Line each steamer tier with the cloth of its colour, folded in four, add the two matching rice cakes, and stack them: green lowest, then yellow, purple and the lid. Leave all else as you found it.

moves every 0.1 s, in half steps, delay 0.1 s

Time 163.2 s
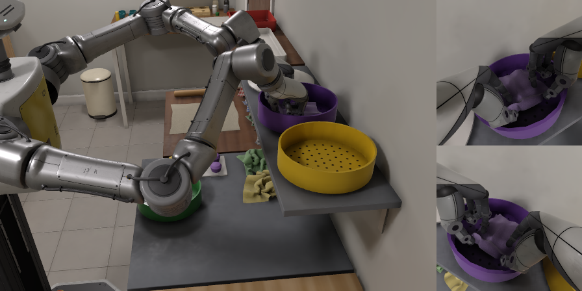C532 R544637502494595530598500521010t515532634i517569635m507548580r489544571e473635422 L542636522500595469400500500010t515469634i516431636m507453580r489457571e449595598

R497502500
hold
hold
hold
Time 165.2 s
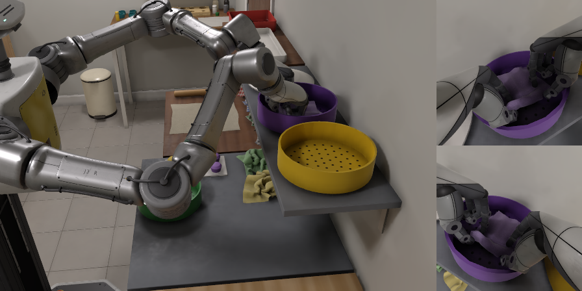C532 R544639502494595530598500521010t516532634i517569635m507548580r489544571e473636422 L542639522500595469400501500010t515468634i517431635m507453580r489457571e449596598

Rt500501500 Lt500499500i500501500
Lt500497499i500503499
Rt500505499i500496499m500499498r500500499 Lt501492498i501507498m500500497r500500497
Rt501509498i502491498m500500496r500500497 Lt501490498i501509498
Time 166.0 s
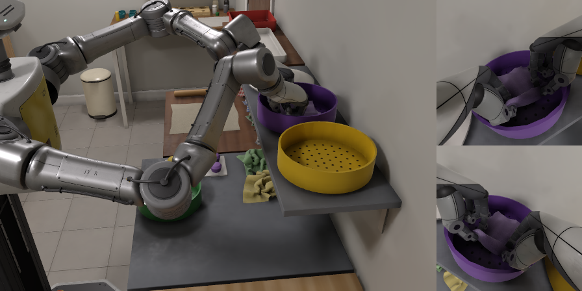C532 R544639502494595530598500521000t517541632i518561633m507547576r489544568e473636422 L542639522500595469400500500000t517459632i518441633m507453576r489457567e449596598

Rt499502500m500500497r500500497 Lt499498500m500500497r500499497
Rt499502500i500498500m500500497r500501497 Lt499497500i500502500m500500497r500499497
Rt499502500m500500497r500501497 Lt499497499i500503500m500500497r500499497
Rt499503499i500497500m500500497r500501497 Lt500496499m500500497r500499497
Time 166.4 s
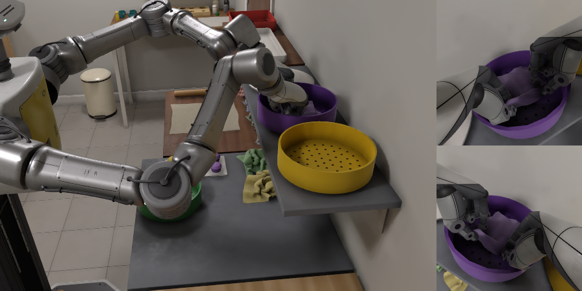C532 R544639502494595530598500521000t517542632i518560633m507548572r489544564e473636422 L542639522500595469400500500000t517459633i518441633m507453572r489456563e449596598

Rt500504499m500500497r500501497 Lt500495499i501504499m500500497
Rt500504499i501496499m500500497 Lt500495499m500499497r500499499
Rt500504499m500501498r500501499 Lt500495499i501504499r500498499
Rt500506498i501494498r500501499 Lt500493498i501507498
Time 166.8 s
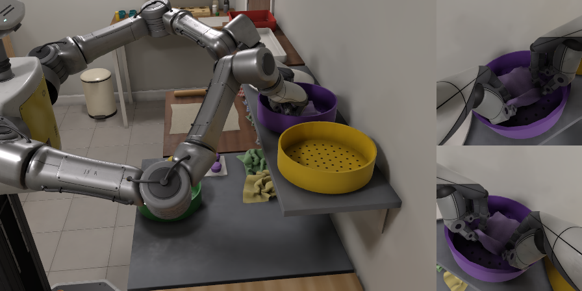C532 R544639502494595530598500521000t517542633i518559634m507548569r489545561e473636422 L542639522500595469400500500000t517458633i518441634m507452569r489454561e449596598

R499494499t500509497i501492497 L499494499t500491497i501509497
R500490500t500509497 L499490499t500490497i501510497
R501486501t500509497 L500486500t500489496
R501484501t500509497 L501484499t501489496
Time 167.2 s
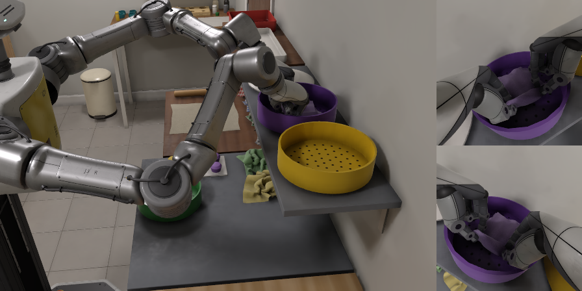C532 R545638502494595530598500521000t517543633i518559634m507549568r489546560e473636422 L543638522500595469400500500000t517459633i518442634m507452568r489453560e449596598

R501480501t500509497 L503480500t501488496i502510496
R503480500500500497500t500509497 L503480500500500497500t501488496
R504478499500500494500t500509497 L504478499502500496500t501488496
R507476499t500509497 L506476500502500496500t501488496
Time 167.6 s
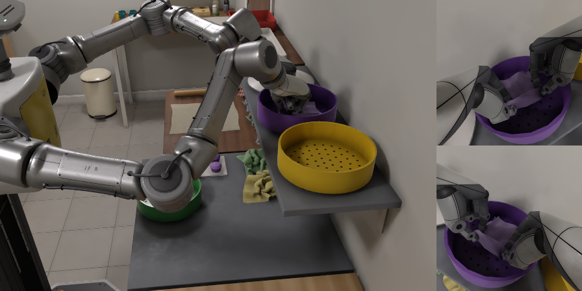C532 R546634502495595530598499521000t517543633i518559634m507549568r489546560e473633424 L544634522501595469400501501000t517458633i518442634m507452568r489453560e449595597

R508474500502500496500t500509497 L508474500502500496500t501488496
R508474500t500509497 L510474502499500496500t501488496
R510472502502500496500t500509497 L511472501499500496500t501488496
R510470502t500509497i501491497 L511472501t501488496
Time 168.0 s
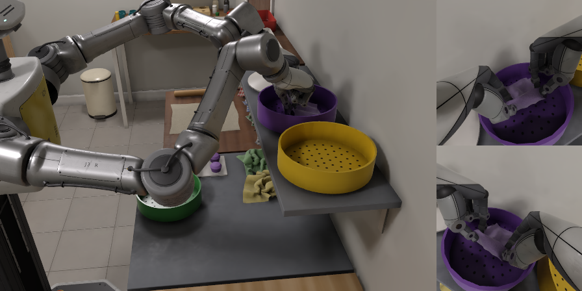C532 R548629502497595531598497521000t517543633i518559634m507549568r489546560e474630425 L546629522504595469400504501000t517458633i518442634m507452568r489453560e449593595

R506480500500502497500t500509497 L506480500500500497500t501488496
Rt500509497 Lt501488496
R497498500t500510497 Lt501488496
Rt501510497 Lt501488496
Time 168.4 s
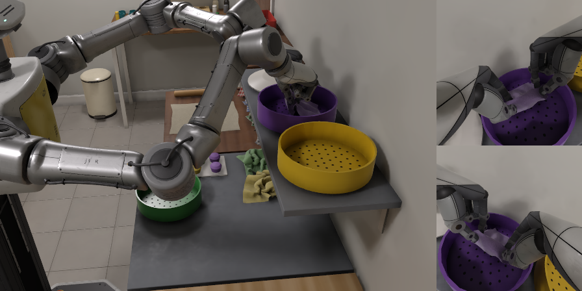C532 R550626503499595531598495520000t517543633i518559634m507549568r489546560e474627426 L548626522505595469400505501000t517458633i518442634m507452568r489453560e450592594

R497496500t501510497 L497494500t501488496
R496478501500500494500t501510497i502490497 L496478501502500496500t501488496
R494460500500500492500t501510497 L494460500502500490500t501488496e497484497
R492450500501500489500t501510496 L492450500501500489500t501488496e494482500
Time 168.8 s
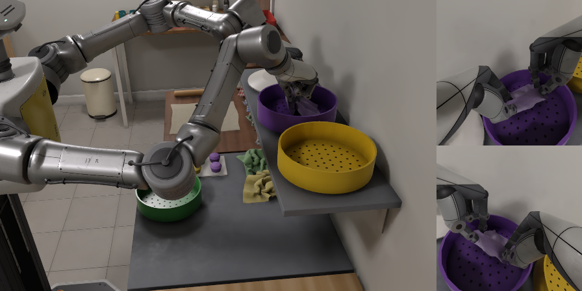C532 R550624503501595531598493520000t517543633i518559634m507549568r489546560e474627426 L548624522507595470400507501000t517458633i518442634m507452568r489453560e449591594

R492452500501500489500t501511496i502489496 L490450498501500489500t501488496e496484498
R492454500501500489500t501511496 L492456500502500490500t501488496e496486498
R493454498502500490500t501511496i501489496 L494456500502500490500t501488496
R493456498502500490500t501511496 L493456501501500489500t501488496
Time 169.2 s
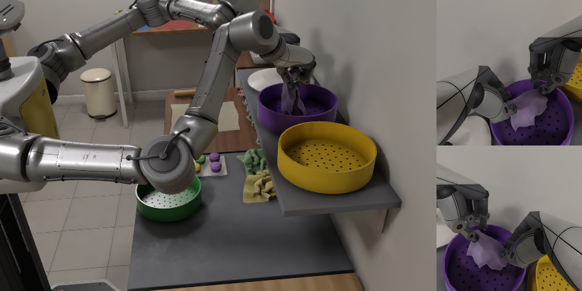C532 R549614503508595531597485520000t517543633i519559635m507549568r489546560e474623426 L547614522514595471401515501000t517458634i518442634m507452568r489453560e447587595

R490458498501500489500t501511496 L489456499501500489500t501488496
R486456499501498489500t501512496e500484494 L486456499501500489500t501488496
R482454500502498490500t501512496e499480493 L482454498502500490500t501488496i502511496
R476452497502500490500t501512496 L476454497500500492500t501488496
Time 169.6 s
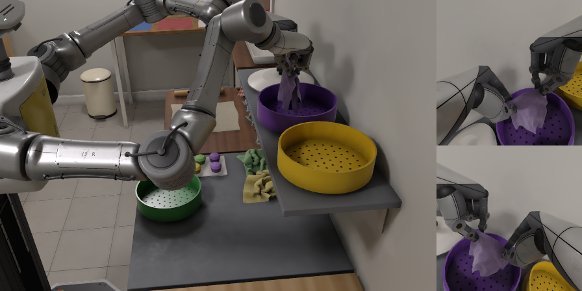C532 R548605503515593532595477520000t517543633i518559635m507549568r489546560e474620425 L546605523522593471403523501000t517458634i518442634m507452568r489453560e445584597

R472452496502500490500t501512496 L470454497500500492500t501488496
R468456497500500492500t501512496 L468458497500500492500t501488496
R463462498500500492500t501512496 L465460497502500490500t501488496i501512496
R462472497502500490500t501512496 L462470497502500490500t501488496e484488515
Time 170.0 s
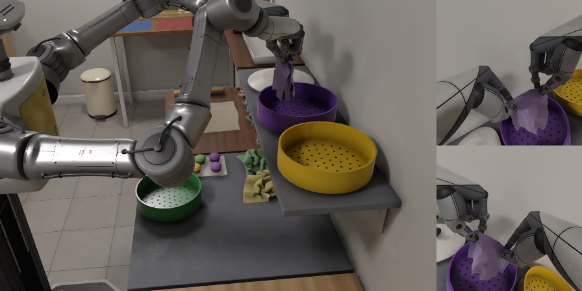C532 R543596503522592533594471520000t517543633i518559635m507549568r489546560e474616423 L540596522528592472404529501000t517458634i519442635m507452568r489453560e442580600

R462480497500500492500t501512496 L461480495500500492500t501488496e484490515
R461490495500500494500t501512496 L461490495t501487495i501512495
R459496497t501512496i502488496 L459498497t501486495
R455502495t501512496 L456502496t501486495i502512495
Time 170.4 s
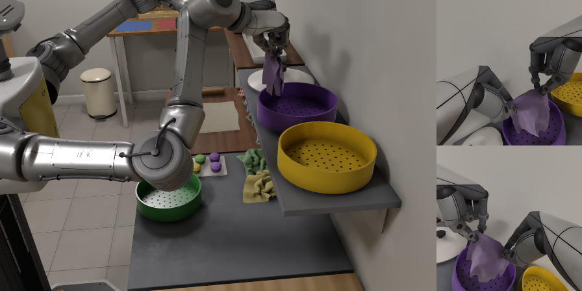C532 R535593502527590534592465520000t517543634i518559635m507549568r489546560e473616420 L533593522533590472406534501000t517459634i518442635m507452568r489453560e438578603

R452504495t501512496 L452504495t501486495
R452506495t501513495i502488495 L452504495t501486495
R453504496t501513495 L455504495t501486495
R462506497t501513495 L462506497t501486495
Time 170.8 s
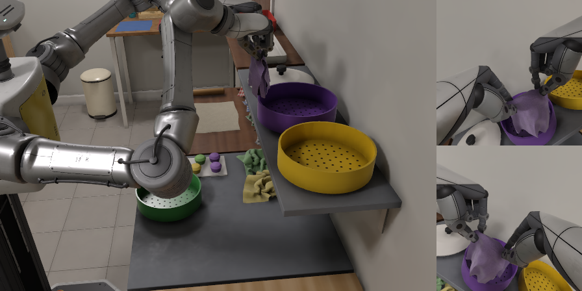C532 R526594501527590534592465519000t517543634i518559635m507549568r489546560e473619417 L524594521533590472406534501000t517458634i518442635m507452568r489453560e434578608

R473508497t501513495 L470510497t501486495
R482514498t501513496 L480514496t501486495
R486518499t501513496 L487518498t501486495e500506506
R490524498t501513496 L490524498t501486495e501508504
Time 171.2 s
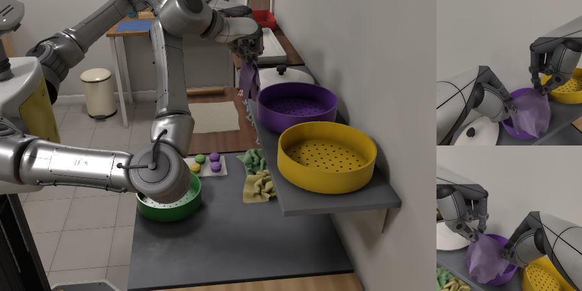C532 R521596501527590534592466520000t517543634i518559635m507549568r489546560e472621415 L518596520532590472406534501000t517458634i518442635m507452568r489453560e433578610

R490530498t501513495 L492532500t501486495e504516507
R493538498t501513495 L493538498t501486495e508522506
R494538500t501513495 L496536498t501486495e508522506
R497524500t501513495 L496524498t501486495e507516502
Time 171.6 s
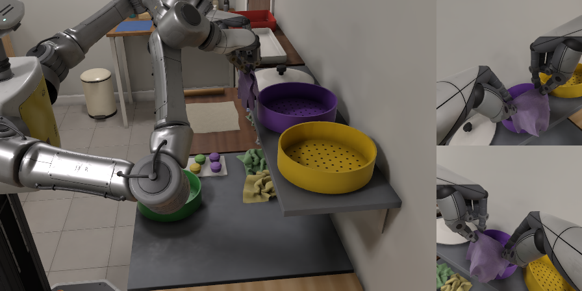C532 R519603501527590534592466520000t517543634i518559635m507549568r489546560e472626413 L517603520532590472406534501000t517458634i518442635m507452568r489453560e433580612

R497508500t501513495 Lt501486495e504508499
Rt501513495 Lt501486495
Rt501513495 Lt501486495
Rt501513495 Lt501486495
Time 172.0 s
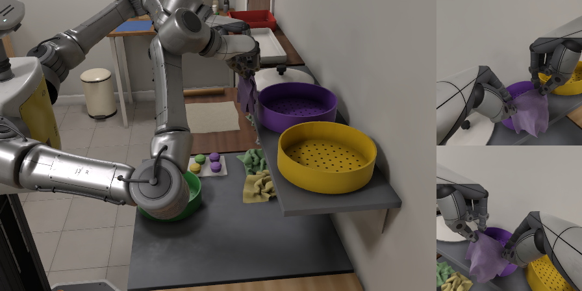C532 R519606501526590534592466520000t517543634i518559635m507549568r489546560e472628413 L517606520532591472406534501000t517458634i518442635m507452568r489453560e433582612

Rt501513495 Lt501486495
Rt501513495 Lt501486495
Rt501513495 Lt501486495
Rt501513495 Lt501486495
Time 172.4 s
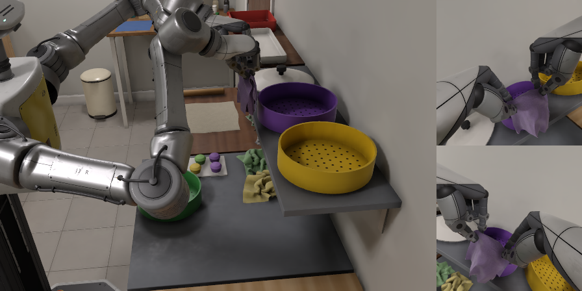C532 R519606501526590534592466520000t517543634i518559635m507549568r489546560e472628413 L517606520532591472406534501000t517458634i518442635m507452568r489453560e433582612

Rt501513496 Lt501486495
Rt501513496 Lt501486495
R501498499t501513495 L503498500t501486495
R514500501t501513495 L515500502t501486495
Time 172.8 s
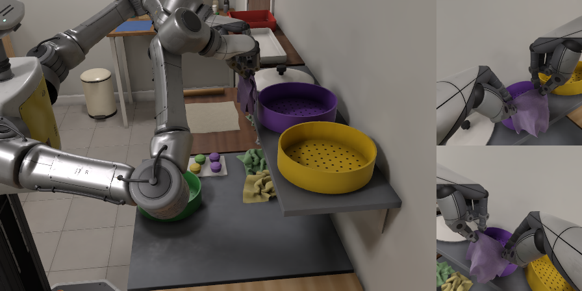C532 R519606501526590534592466520000t517543634i518559635m507549568r489546560e472628413 L517606520532591472406534501000t517458634i518442635m507452568r489453560e433582612

R527502503t501513495 L527502503t501486495
R532504503t501513495 L532504503t501486495
R531504504t501513495 L531504504t501486495
R530502503t501513495 L528504504500500497500t501486495
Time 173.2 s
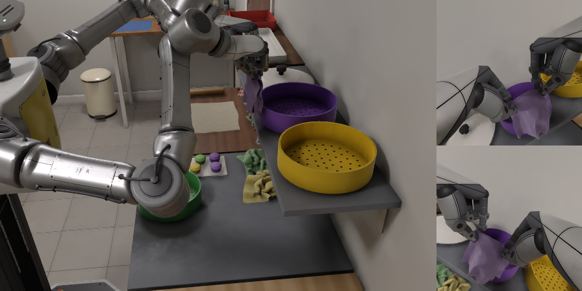C532 R525606501526591533592466520000t517543634i518559635m507549568r489546560e472628414 L523606521532591472406533501000t517458634i518442635m507452568r489453560e435583611

R527502503t501513495 L527502503t501486495
R525504501t501513495 L525502501t501486495
R525504501t501513495 L525504501t501486495
R525504501t501513496 L525504501t501486495e512502486
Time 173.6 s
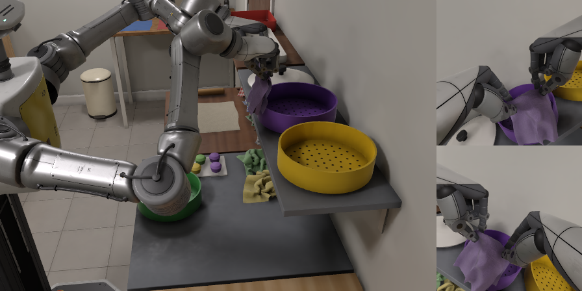C532 R532608502526591534592466520000t517543634i518559635m507549568r489546560e472628416 L530607522533590472406534501000t517458634i518442635m507452568r489453560e437585609

R524504503t501513496 L524504503t501486495e512502486
R523504501t501513495 L524502503t501486495
R523504501t501513495 L521506502t501486495
R521504502t501513495 L521504502t501486495
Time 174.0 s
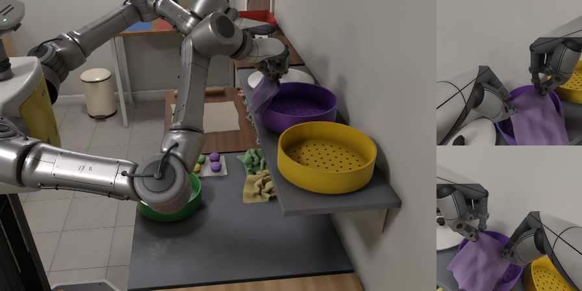C532 R537609503526591533592466520000t517543634i518559635m507549568r489546560e473628417 L535609522533590472406534501000t517458634i518442635m507452568r489453560e439586607

R521504502t501513495 L523506501t501486495
R523504501t501513495 L521506502t501486495
R520506501t501513495 L521506502t501486495
R520508501500500500500t501513495 L520508501500500500500t501486495
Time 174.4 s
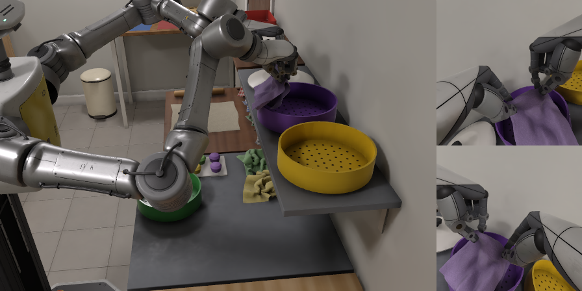C532 R543610503526591533592466520000t517543634i518559635m507549568r489546560e473628419 L541610523533590472406534501000t517458634i518442635m507452568r489453560e441587605

R520508501t501513495 L520508501t501486495
R521510502t501513495 L520510501499500501500t501486495
R521512502500500503500t501513495 L521510502t501486495
R518512502t501513496 L520512501501500501500t501486495
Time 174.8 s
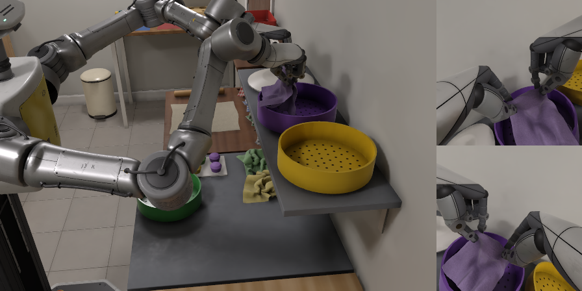C532 R548613504526591533592467520000t517543634i518559635m507549568r489546560e473629420 L545613523531591472406533501000t517458634i518442635m507452568r489453560e444589603

R517512501t501513496 L518512502t501486495
R518514500t501513495e501498504 L517512501499500501500t501486495
R517514501501500501500t501513495e501500507 L517514501499500501500t501486495
R517512501t501513495 L517514501t501486495
